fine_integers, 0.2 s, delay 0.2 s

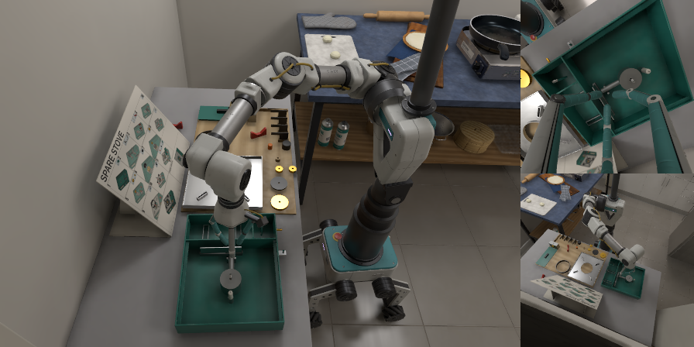R 563 261 123, 0 -1 -100, 89 46 0, 24, tips 0 -18 200, 16 9 199, -16 9 199. Base. Camera 563 749 963, -9 -66 -75, -100 9 4
56269,26068,12270,16296,26786,-33,2363,0,-1839,19991,1559,916,19896,-1564,924,19944,0,0,0

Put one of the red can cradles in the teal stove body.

56376,25462,12509,16324,26789,42,2371,0,-1833,19994,1561,929,19890,-1570,934,19939,6,-326,-3
